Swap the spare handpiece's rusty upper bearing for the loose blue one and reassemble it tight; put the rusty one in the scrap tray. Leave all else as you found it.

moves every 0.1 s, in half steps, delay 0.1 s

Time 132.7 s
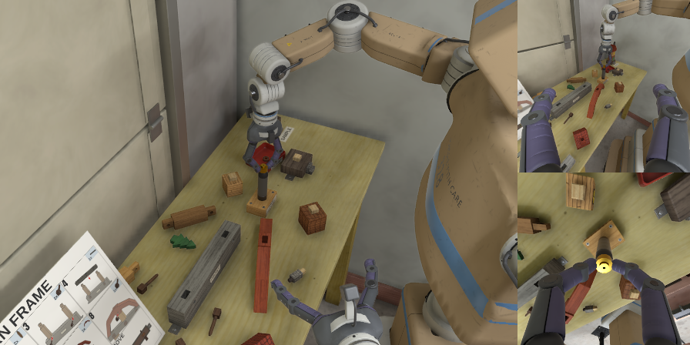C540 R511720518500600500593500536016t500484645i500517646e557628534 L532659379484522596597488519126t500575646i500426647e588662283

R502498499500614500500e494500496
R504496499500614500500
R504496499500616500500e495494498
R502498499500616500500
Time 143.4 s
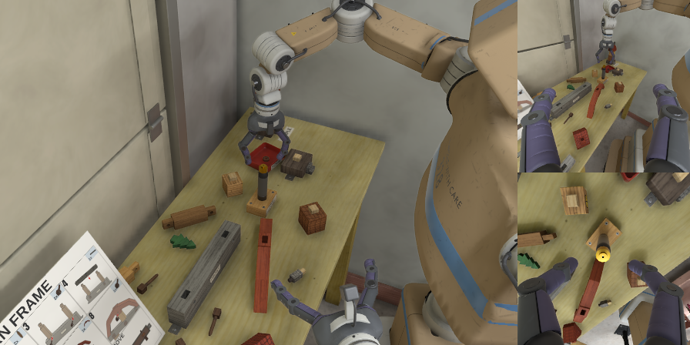C540 R513709518497600501598502522069t500457646i500542646e561620537 L531659379484522596597488519126t500575646i500426647e588661283

R562466484505520524500e558474549
R573474479505518526500
R573480478503516526500
R565482478503514525500
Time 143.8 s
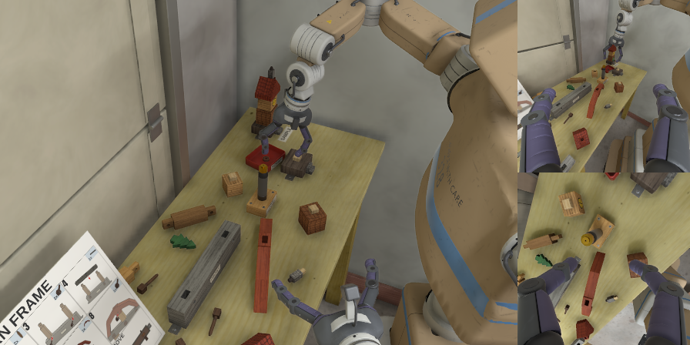C540 R526703514479598506597521509069t500457646i500542646e573617547 L532659379484522596597488519126t500575646i500426647e588661283

R548486485502510516500
R531490491502506510500
R515494494501502504500
hold
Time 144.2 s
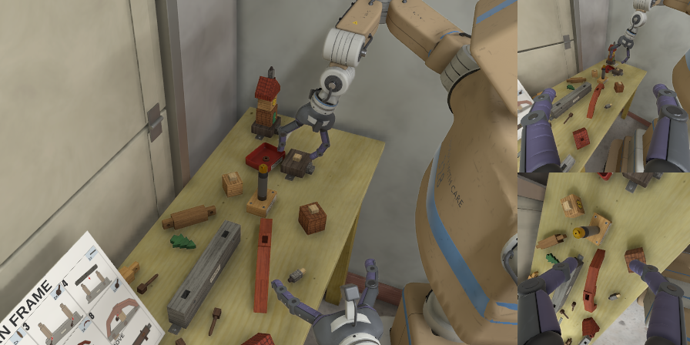C540 R532701512470595509595530504069t500457646i500543646e577617549 L532659379484522596597488519126t500575646i500426647e588661283

hold
hold
hold
hold
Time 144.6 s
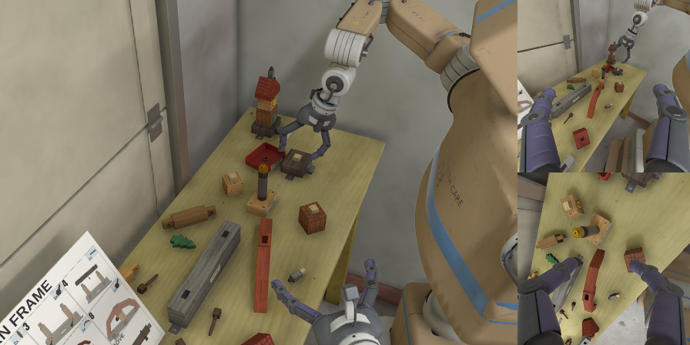C540 R532701512470595509595529504069t500457646i500543646e576617549 L532659379484522596597488519126t500575646i500426647e588661283

hold
hold
hold
hold
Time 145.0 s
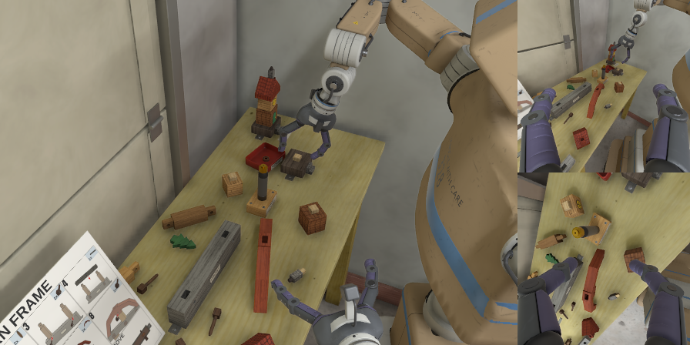C540 R532701512470595509595529504069t500457646i500543646e576617549 L532659379484522596597488519126t500575646i500426647e588661283

done
